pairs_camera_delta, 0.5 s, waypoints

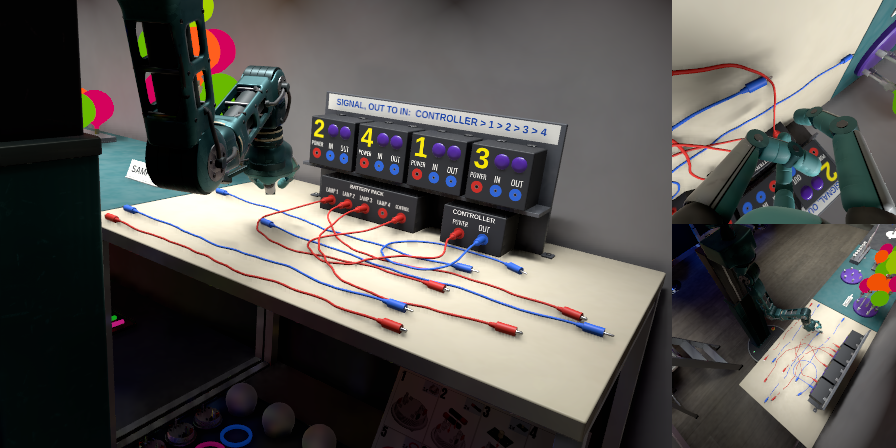R -129 -73 1167, -4 43 90, -4 -90 43, 32, tips 0 30 107, 19 11 152, -19 11 152. Base. Camera 367, 8 -95 -29

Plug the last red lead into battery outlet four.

position x=-141 y=-5 z=-26 rotation rx=+2.9 ry=-30.0 rz=-14.4 grip=+1 thumb thumb_x=+0 thumb_y=+0 thumb_z=+0 index index_x=+0 index_y=+0 index_z=+0 middle middle_x=+0 middle_y=+0 middle_z=+0
